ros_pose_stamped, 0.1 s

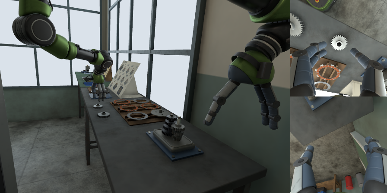R 636 -135 189, 0 0 -100, 100 0 0, 126, tips 0 -75 146, 12 74 147, -12 74 147. L 186 490 64, 0 1 -100, -63 77 1, 61, tips 0 40 145, 12 -38 146, -12 -39 147. Base. Camera 387 -473 319, 8 97 -24, 100 -7 6
right_pose: {position: {x: 0.6360, y: -0.1346, z: 0.1886}, orientation: {x: -0.707, y: -0.707, z: 0.001, w: 0.001}}
right_gripper: {position: 0.1261}
right_thumb: {thumb_x: 0.0000, thumb_y: -0.0748, thumb_z: 0.1456}
right_index: {index_x: 0.0115, index_y: 0.0736, index_z: 0.1467}
right_middle: {middle_x: -0.0115, middle_y: 0.0736, middle_z: 0.1467}
left_pose: {position: {x: 0.1855, y: 0.4897, z: 0.0641}, orientation: {x: 0.337, y: -0.941, z: -0.003, w: 0.000}}
left_gripper: {position: 0.0608}
left_thumb: {thumb_x: 0.0000, thumb_y: 0.0395, thumb_z: 0.1453}
left_index: {index_x: 0.0115, index_y: -0.0381, index_z: 0.1464}
left_middle: {middle_x: -0.0115, middle_y: -0.0386, middle_z: 0.1467}
base: {forward: 0.0000, left: 0.0000, turn_left: 0.000}

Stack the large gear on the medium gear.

left_pose: {position: {x: 0.1850, y: 0.4916, z: 0.0476}, orientation: {x: 0.333, y: -0.943, z: 0.001, w: 0.001}}
left_gripper: {position: 0.0612}
left_thumb: {thumb_x: 0.0000, thumb_y: 0.0396, thumb_z: 0.1453}
left_index: {index_x: 0.0115, index_y: -0.0388, index_z: 0.1460}
left_middle: {middle_x: -0.0115, middle_y: -0.0390, middle_z: 0.1465}
base: {forward: 0.0001, left: 0.0000, turn_left: 0.000}
